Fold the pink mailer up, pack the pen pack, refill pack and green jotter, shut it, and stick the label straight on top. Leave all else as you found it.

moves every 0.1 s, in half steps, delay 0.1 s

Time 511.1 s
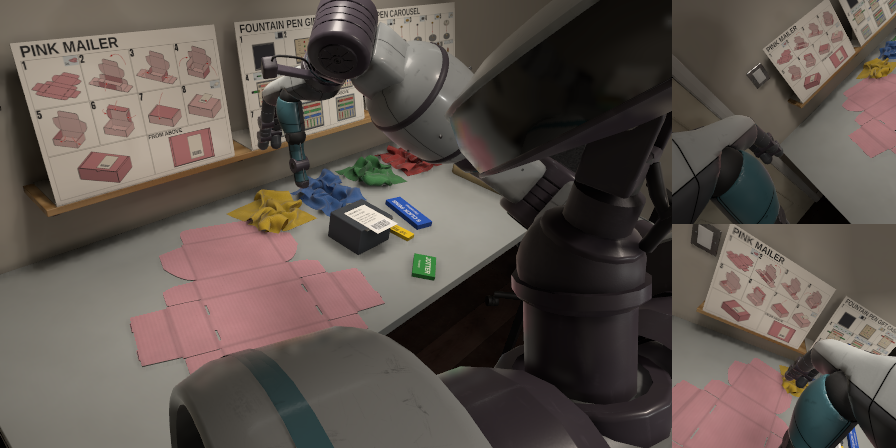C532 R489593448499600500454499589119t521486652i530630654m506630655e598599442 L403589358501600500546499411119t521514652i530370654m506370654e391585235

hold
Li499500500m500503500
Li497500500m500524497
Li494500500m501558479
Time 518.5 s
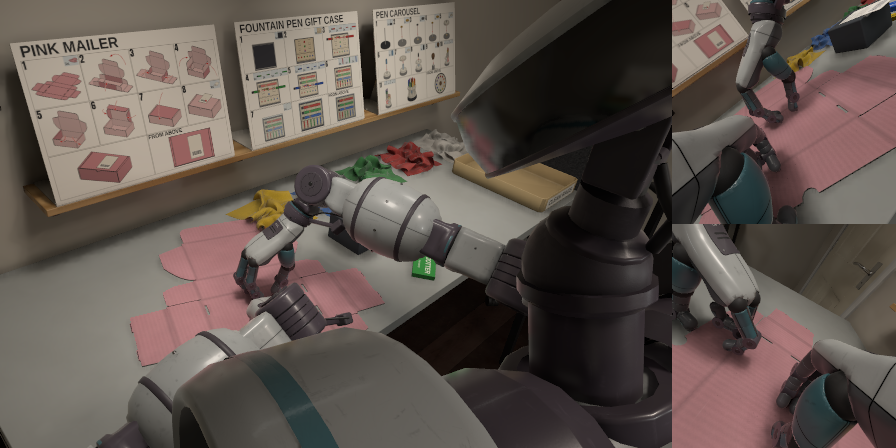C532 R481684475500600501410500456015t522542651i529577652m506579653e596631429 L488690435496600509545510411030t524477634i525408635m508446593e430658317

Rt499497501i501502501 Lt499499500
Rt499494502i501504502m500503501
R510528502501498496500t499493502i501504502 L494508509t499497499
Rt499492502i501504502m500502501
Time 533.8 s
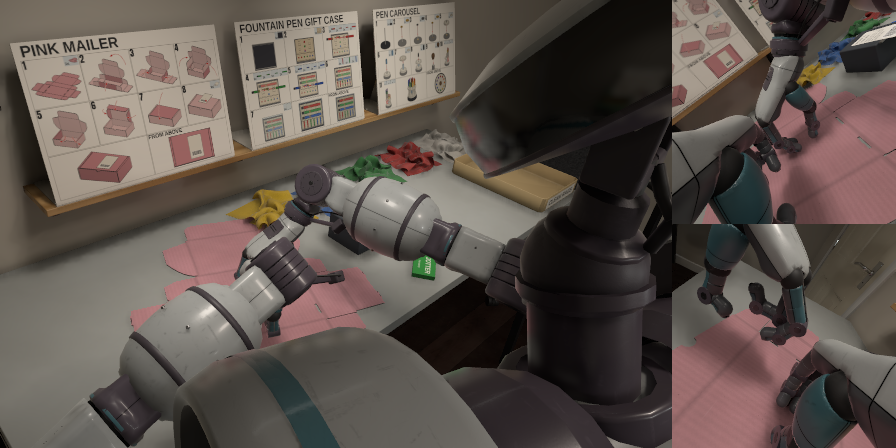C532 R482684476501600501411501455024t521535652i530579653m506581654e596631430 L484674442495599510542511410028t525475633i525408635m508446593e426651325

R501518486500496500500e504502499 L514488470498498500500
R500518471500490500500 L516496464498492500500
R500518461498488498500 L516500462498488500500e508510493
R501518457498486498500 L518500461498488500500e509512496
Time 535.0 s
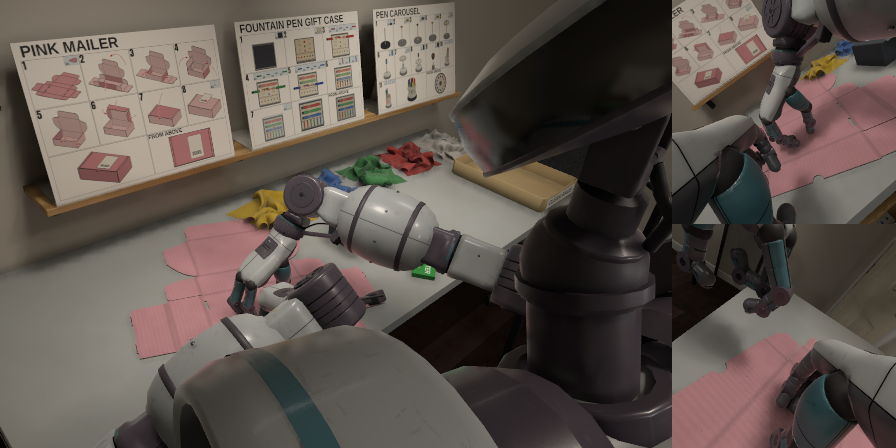C532 R481684457501600502423502436028t519532653i529578653m506581654e598633428 L496670418494599509561510421028t525475633i525408635m508446593e434659320

R501518467496490499500 L516500471500490502500e515508505
R499518473498492500500 L514498480500492500500e524518501
R501518476498492500500 L517498487500494500500e570556476
R501518476498492500500 L514500482498494502500e623592448
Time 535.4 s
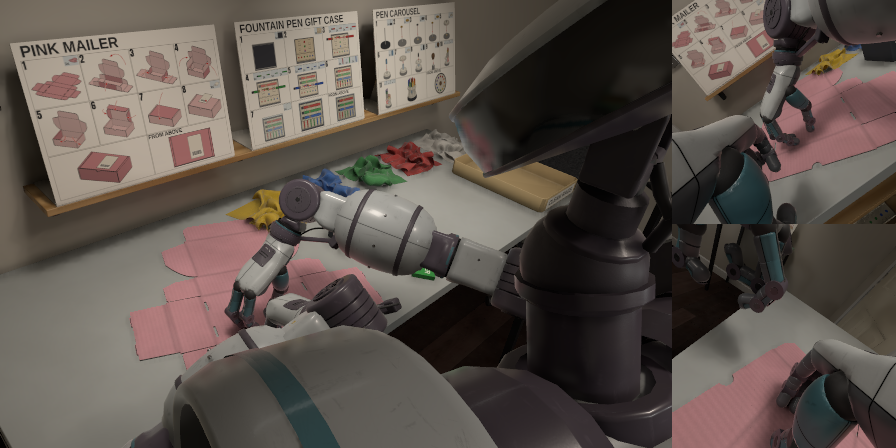C532 R481684452501600502428502431029t519531653i529578653m506581654e598634428 L499670413493599509566511425028t525475633i525408635m508446593e437662320

R500518469498492500500 L514504474498490502500e655600434
R501518465498492500500 L515504468500488502500e650582437
R501518474498492500500 L511502478e598546461
L502502492499496504500e538516485
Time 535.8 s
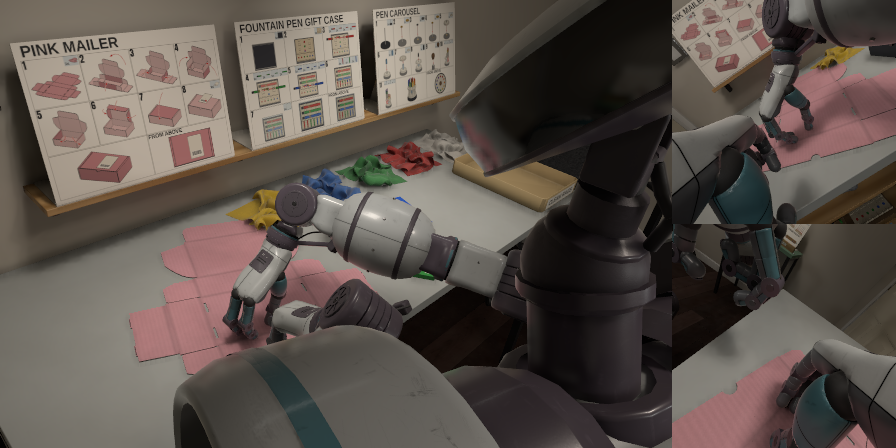C532 R481684447500600502432502427029t519531653i529578653m506581654e598635427 L502669408494600507570509429028t525475633i525408635m508446593e466681308

hold
L497504504
L500504502500500500500
hold
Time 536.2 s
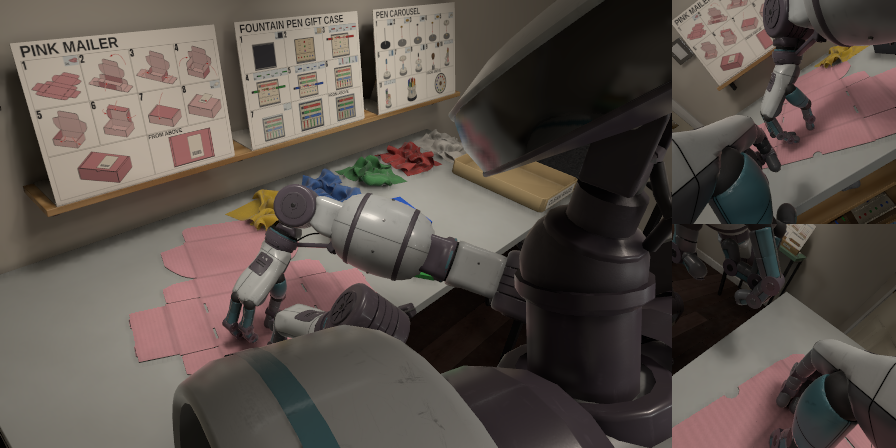C532 R481684446501600502433502426029t520531653i530578653m506581654e598635427 L503669406492599507571510431028t525475633i525408635m508446593e471682306

R501510496t501500501i500506502m500504501
R501492496t501488502i500519503m500515502
R500476500498502500500t501470501i500535503m500529502
R502464511500504500500t501467499i500535500m500533500
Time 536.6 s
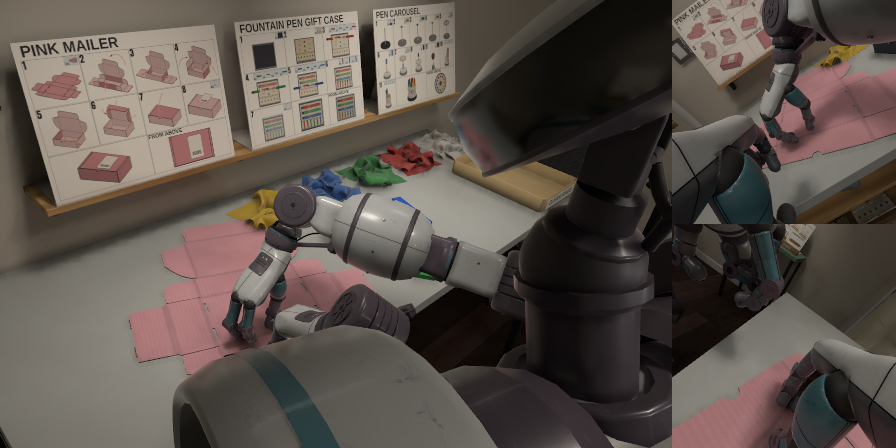C532 R481683445501600501433502426046t521525655i530591656m506591655e598634428 L503670407493599507571510431028t525475633i525408635m508446593e471683306

R506468520500506500500t501474498i500525498
R510486529500510500500m500514498
R511498537498512500500
R512502539498512500500
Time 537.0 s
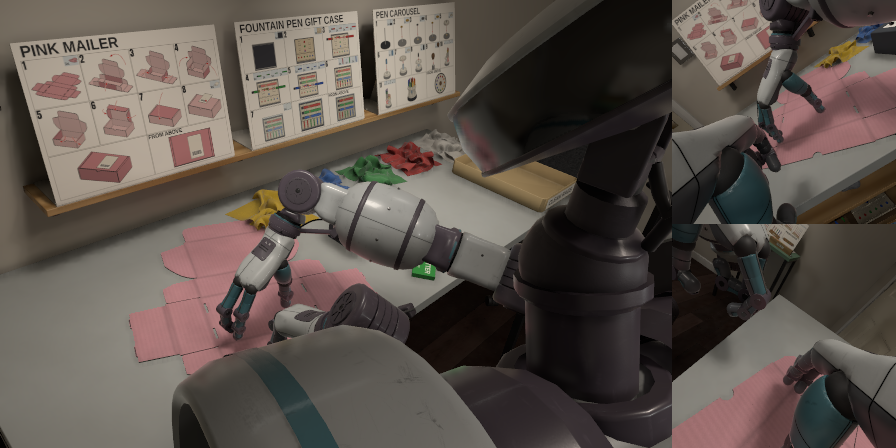C532 R482677449501600502430502429106t521494653i530622655m506620655e599632429 L503669407493599507571510431028t525475633i525408635m508446593e471682306

R511502537500512500500
R511502535502512500500e511490506
R511500537502510500500
R513500537500512500500
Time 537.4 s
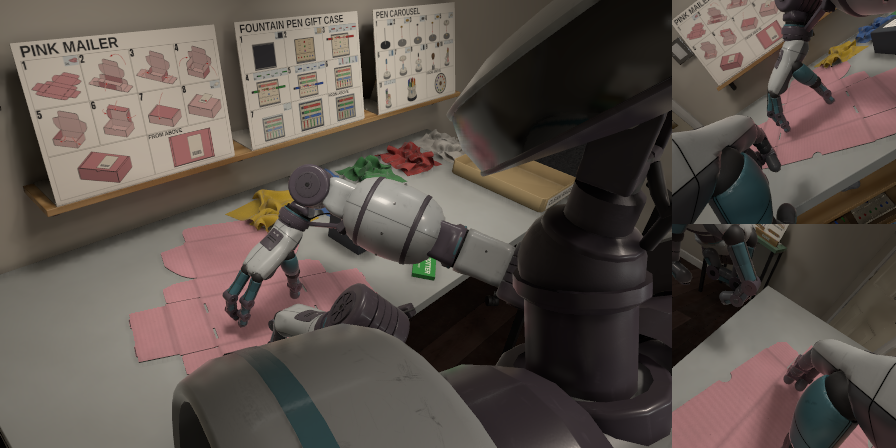C532 R484677459501600501423502436110t522493653i530623655m506623654e601630430 L503669407493599507571510431028t525475633i525408635m508446593e471683306

R513502537500512500500
R511502537500512500500
R511500537502512500500
R511500537502512500500
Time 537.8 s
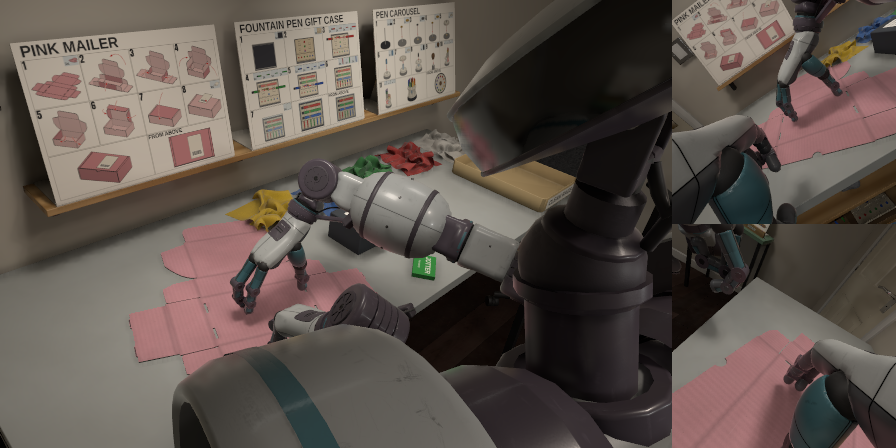C532 R487677466501600500418501442110t522493653i530623655m506623654e602629430 L503669407493599507571510431028t525475633i525408635m508446593e471683306

R513502537500512500500
R513502537500512500500
R511502537500510500500
R511500537502510500500
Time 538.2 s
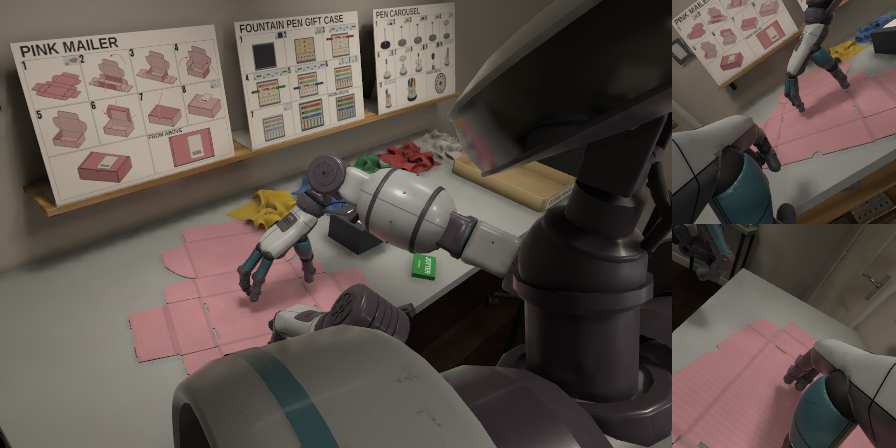C532 R489677474501600500413501450110t522493653i530623655m506623654e603628431 L503669407493599507571510431028t525475633i525408635m508446593e471683306

R510504533502510500500
R507510524500510500500
R505516515
R503520507
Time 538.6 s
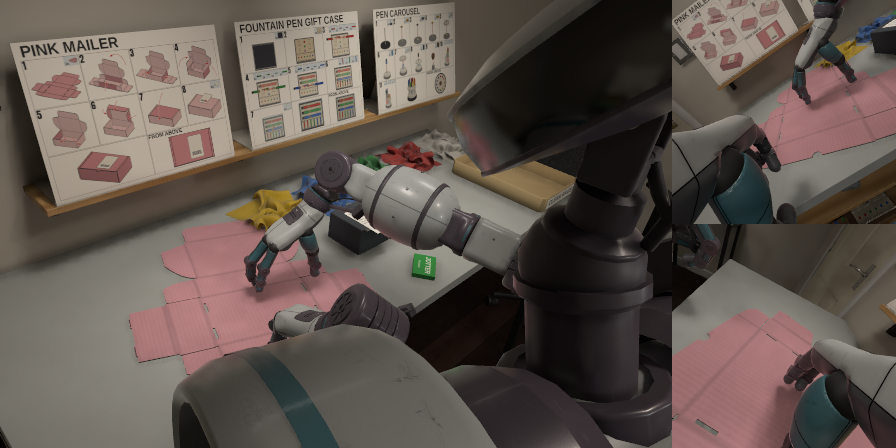C532 R491679481501600500410501457110t522493653i530623655m506623654e603628431 L503669407493599507571510431028t525475633i525408635m508446593e471683306

R500520502
R500518498
R500516500
R500516500
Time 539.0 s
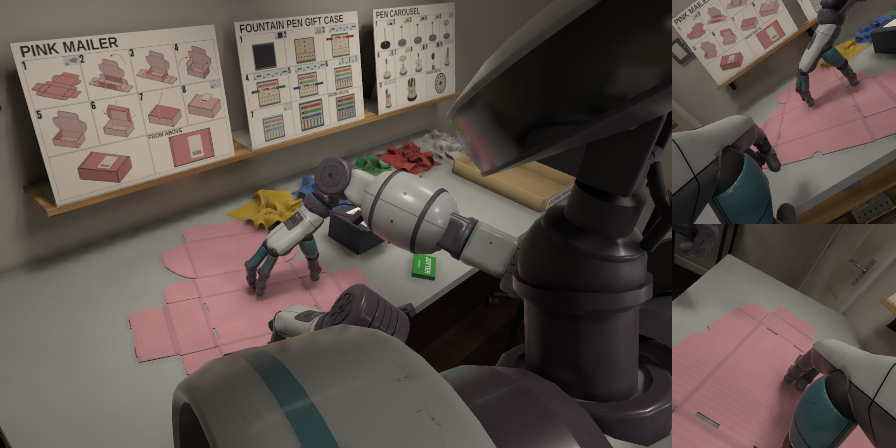C532 R491682482501600500410501457110t522493653i530623655m506623654e602629430 L503669407493599507571510431028t525475633i525408635m508446593e471683306

R500512500
R500508500m500501501
hold
hold
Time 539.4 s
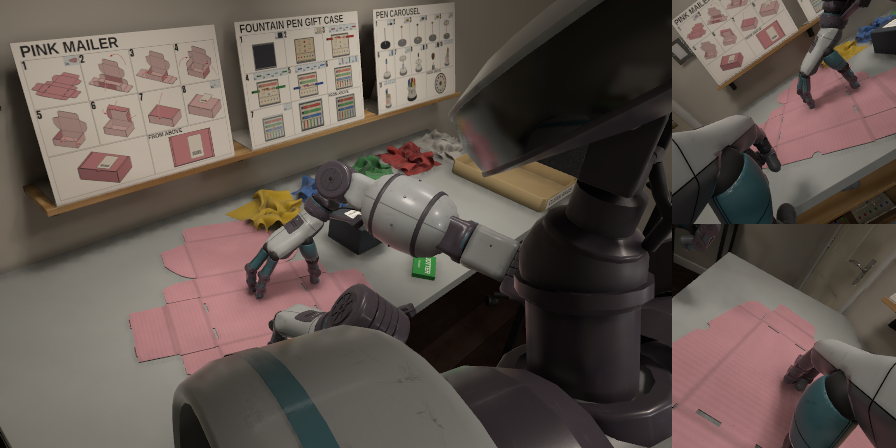C532 R491684482500600500410500457110t522493653i530623655m506623654e602630430 L503669407493599507571510431028t525475633i525408635m508446593e471683306

R502510500500500500500
R502512498500500502500
R499512485500494500500m499502501
R494510472498488498500e498500500
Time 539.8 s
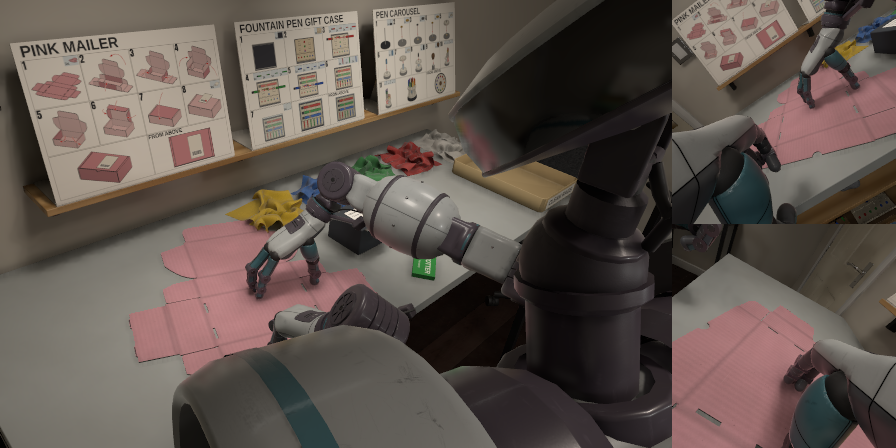C532 R492684481498600500410498457110t521492653i530623655m505622654e603631429 L503669407493599507571510431028t525475633i525408635m508446593e471683306

R491510463499486496500m501503501e498498502
R494510462501486496500
R494510462501484496500
R493510464499484496500m502503500
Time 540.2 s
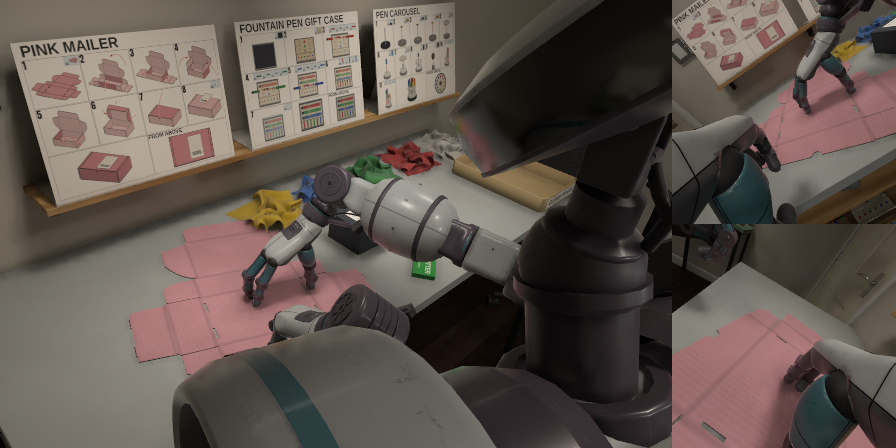C532 R490684475497600500414497450110t521492653i530623655m504623655e604631429 L503670407493599507571510431028t525475633i525408635m508446593e471683306

R491510463499484496500
R494510462499484496500m502502500
R494510462499484496500m502502500
R492510461501484496500t500501501
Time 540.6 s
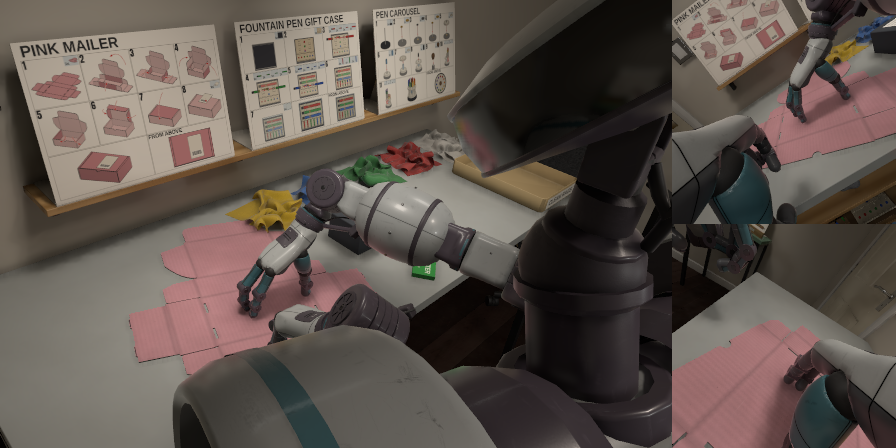C532 R488684467497600499420497440111t521492653i530623655m505624654e603632429 L503670407493599507571510431028t525475633i525408635m508446593e471683306

R492510461501486496500m502501501
R494510462499486496500t500502501m502501501
R494510462499484496500t501503501
R493510466501486496500i500499501m500499501
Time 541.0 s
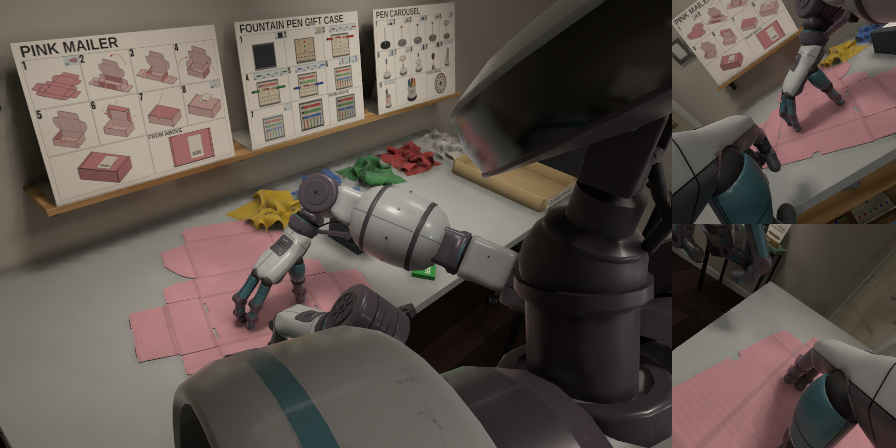C532 R487684460497600499427498432111t521492653i530623655m506623654e602633428 L503669407493599507571510431028t525475633i525408635m508446593e471683306

R495510476501490496500t501506501i500496501m500498500
Rt500510502i500493501m500497500
Rt500510502i500494501
Rt500506501i500498500
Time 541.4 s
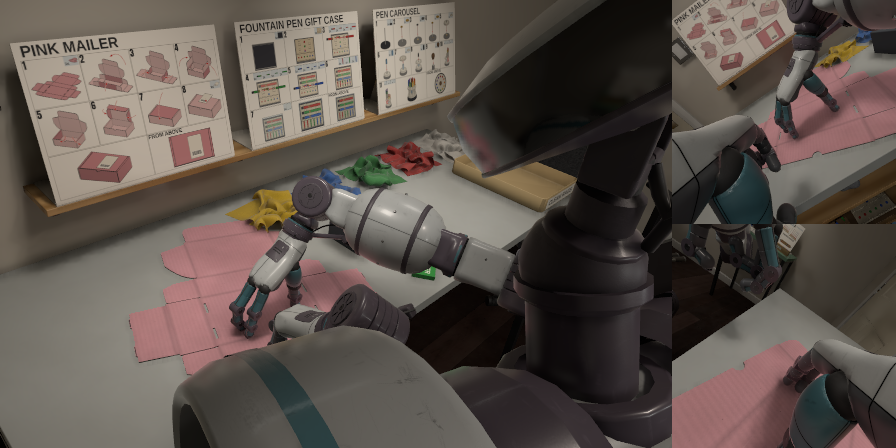C532 R486684456498600499430498429103t521496654i530617656m505620654e601634428 L503669407493599507571510431028t525475633i525408635m508446593e471683306

R500506498t500506501i500497500m501498501 L493500503
R500488498t501517502i500489501m501494501 L463500511496506497500
R500466498t501531501i500481501m501489500 L430502520493514494500
R501450504500500500500t501530499i500481500m500489499 L413502525491516494500e439480487
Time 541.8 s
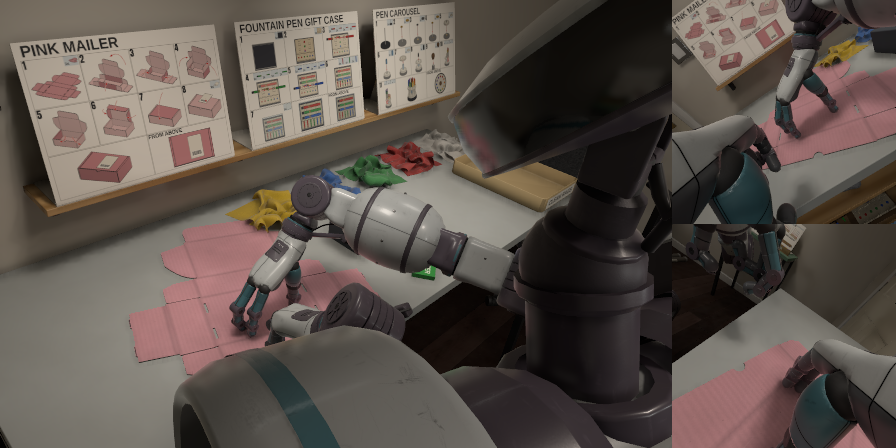C532 R486683456499600499430499428092t521503656i529613656m506618655e601633428 L500670407493600506570509429028t525475633i525408635m508446593e469682306

R504450511498502500500t501522497i500486499m500491499 L410502522493516494500e437478489
R514466530498506502500t500471497i500515498m500499500 L412500522493516492500e441480490
R524486544497510504500t499469498i500515498m500499500 L414504523491516492500e446480493
R526494550495512505500t499477498i500509498m500496500 L417500526493514494500e450476496
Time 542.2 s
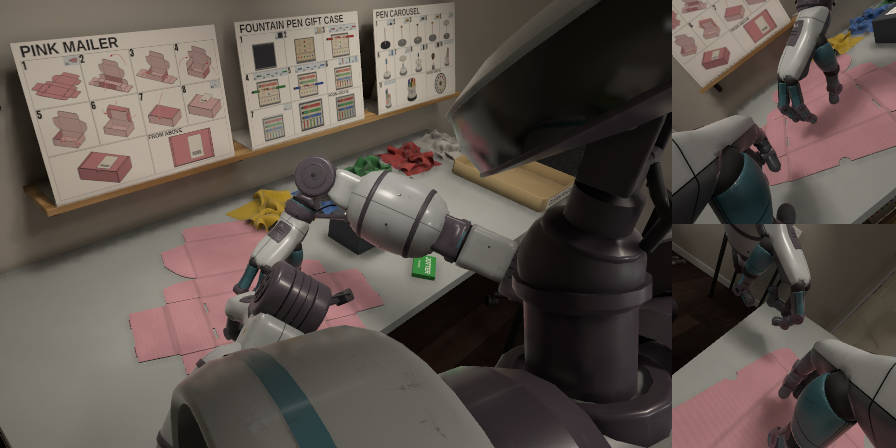C532 R487674459498600499429498430055t522527655i529597656m506607654e602630430 L481670412498600500561501421028t525475633i525408635m508446593e456678304

R516500532t500499498i500495499m500492500 L448500516496510497500
R504502511t500507499i500491500m500489500 L481500504
Rt500510500i500490500m500489500 L498502498
Rt500511500i500489500m500496500
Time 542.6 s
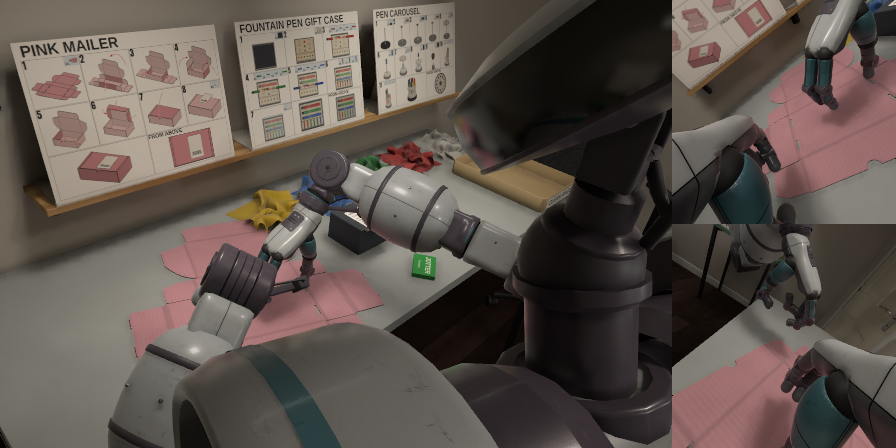C532 R491673466496600497425495434071t522508653i529601654m506598654e604629430 L469670416501600496555496416028t525475633i525408635m508446593e449675303

Rt500511500i500495500m500496500
Rt500511500i500496500m500497500
Rt500505500i500496500m500498500
R500500500t501517498i500486498m500493499 L500500500
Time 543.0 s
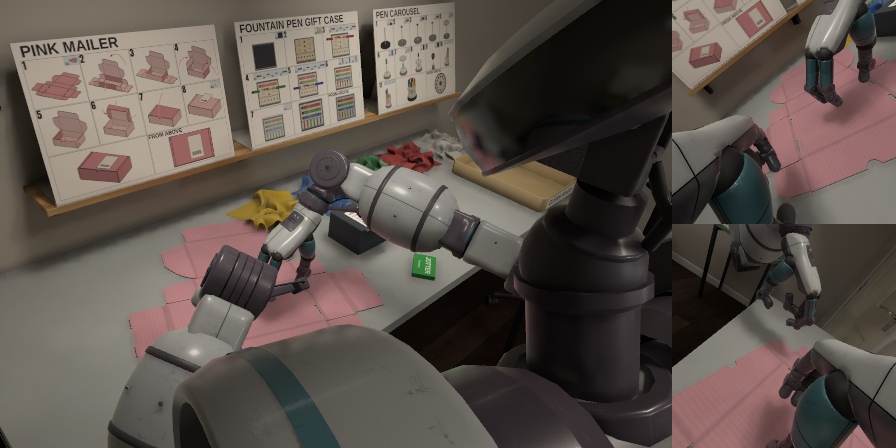C532 R491673466496600497425495434051t522521653i529593654m506592654e604629430 L470670416501600496555496417028t525475633i525408635m508446593e449675303

R502500502t500499500i500499500m500499500 L494500501
R506500511500504500500t499500501i500502501 L479500504498504498500
R512502523500506502500 L461500510495506495500
R519502539497508504500 L437502520493510494500
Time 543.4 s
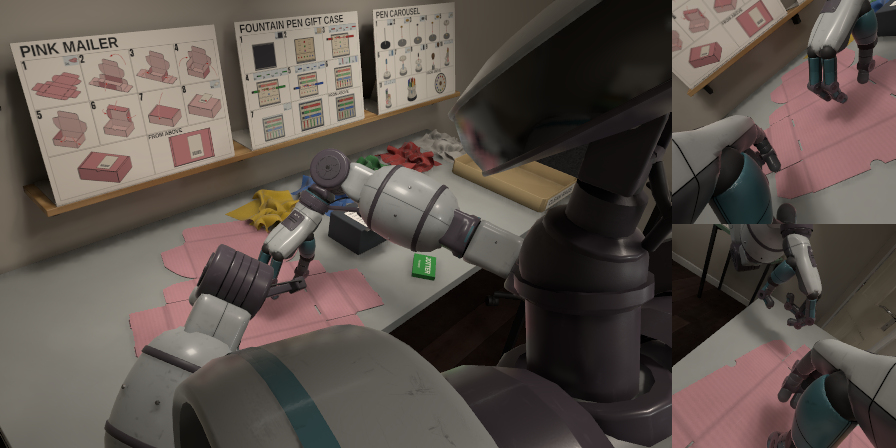C532 R491673467496600497425495434044t522525653i529589654m506590654e604629430 L468670416501600496554496416028t525475633i525408635m508446593e448674303

R523502548497510505500 L421504526493514494500
R525500554497512505500 L415504535493514494500
R528502553497512504500 L422508543495512495500
R528500553497512504500 L432510553496508497500
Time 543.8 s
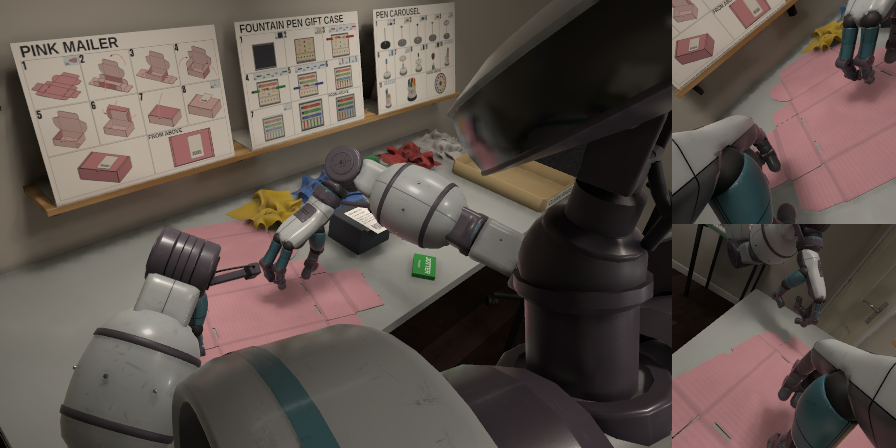C532 R496673476492600495420491440045t521525654i529590655m506590654e606628431 L452671421505599489546488412028t525475633i525408635m508446593e440669305

R528502553497512505500 L442512562
R526502552497512505500 L449514569500502500500
R526502552499512504500 L452518574
R526500552499512504500 L456518577
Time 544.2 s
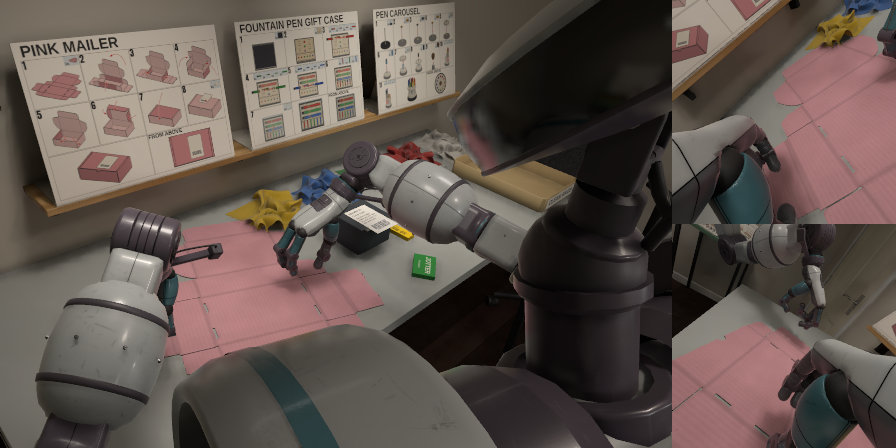C532 R501673488488599493416486448045t521525654i529590655m506590654e607627431 L439674434506599486542485410028t525475633i525408635m508446593e437664314

R528500553497512504500 L458518573
R526502550497510504500e496484507 L461520570
R522508541499508504500 L467524559
R515518528500506502500 L481530535
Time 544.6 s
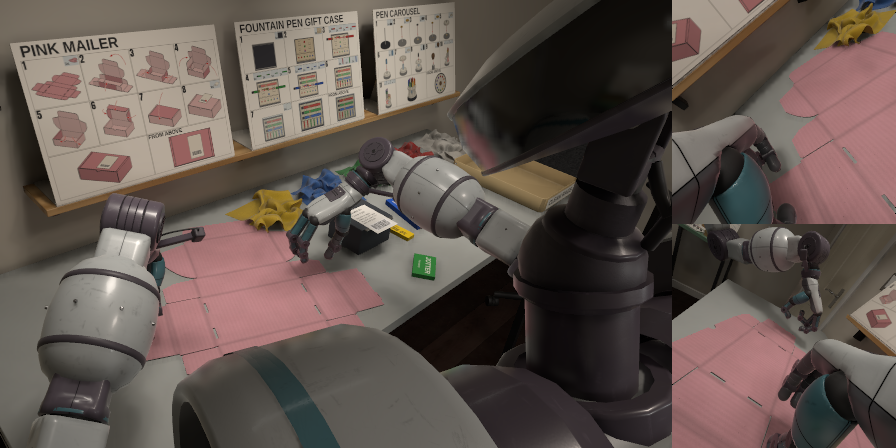C532 R507674499484598492412482456045t521525654i529590655m506590654e606625433 L429678450506599486541485410028t525475633i525408635m508446593e437658326

R507528514500504500500 L493534513
R501530504 L500536502
R500526500 L500532500
R498522500 L502526500
